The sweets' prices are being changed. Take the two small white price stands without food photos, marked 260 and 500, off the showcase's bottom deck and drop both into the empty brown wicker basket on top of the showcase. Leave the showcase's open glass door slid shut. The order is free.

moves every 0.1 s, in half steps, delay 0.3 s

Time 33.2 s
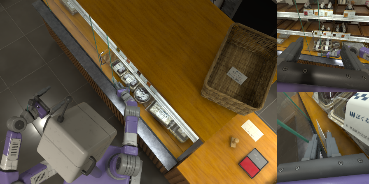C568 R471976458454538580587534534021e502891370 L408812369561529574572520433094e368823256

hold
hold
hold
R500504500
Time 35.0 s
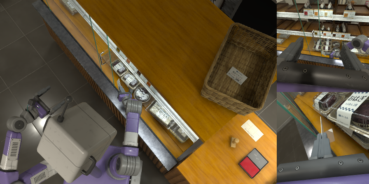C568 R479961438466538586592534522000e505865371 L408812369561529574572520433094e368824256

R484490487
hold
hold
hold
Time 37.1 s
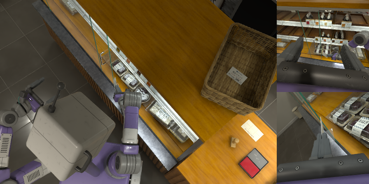C568 R474927431466538586592534522000e502830370 L408785369561529574572520433094e368796256

R500462500e500462500 L500460500e500462500
R500464500e500466500 L500466500e498464500
R500476500e500476502 L500478500e496468497
R500490502 L500490500
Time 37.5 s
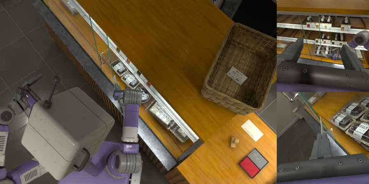C568 R474919431466538586592534522000e502822370 L408776369561529574572520433094e368787256

hold
hold
hold
hold
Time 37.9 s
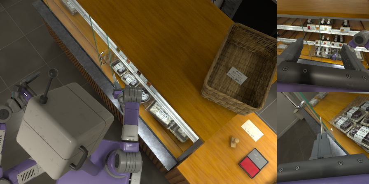C568 R474915431465538586592534522000e502819371 L408773369561529574572520433094e368783256

R499482494498500500500
R499462485496500499500
R498438479496496499500
R497418475494494499500
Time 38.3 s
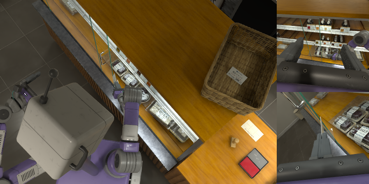C568 R474914431466538586592534522000e502817370 L408772369561529574572520433094e368783256

R497406471492494498500
R496400467492494498500
R498398467494494499500
R498398467494496499500
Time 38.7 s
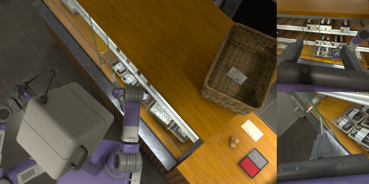C568 R473899426464542583591534523000e504798364 L408772369561529574572520433094e368783256

R498400467494496499500
R498398467496494497500
R498398467496494497500
R499398465496496497500
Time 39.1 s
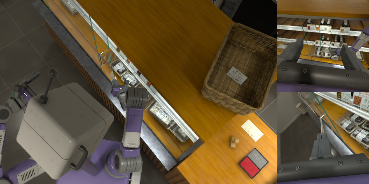C568 R473874418461547579591534525000e508776349 L408772369561529574572520433094e368783256

R501398465
R500398467498498498500
R500398467500496498500
R503398466503498496500
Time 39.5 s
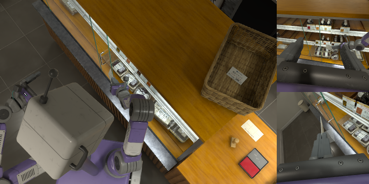C568 R472854411459549577591533527000e514761326 L408772369561529574572520433094e368783256

R505400464503500496500
R505398464503498496500
R508398467505500497500
R510398469507502497500
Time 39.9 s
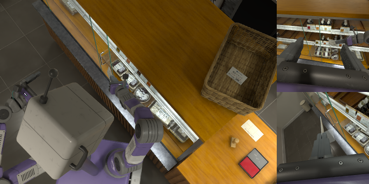C568 R473831403460549577591531528000e522755302 L408772369561529574572520433094e368783256

R512398470507504495500
R516398470509504496500
R523398474509506496500e527520444
R530398479509508494500e528520459
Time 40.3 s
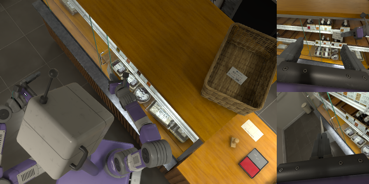C568 R475808396461547579592527529000e527757282 L408772369561529574572520433094e368783256

R540398485511512494500e519516467
R545400490509514496500e509510473
R552404496507514495500
R560410504507516495500
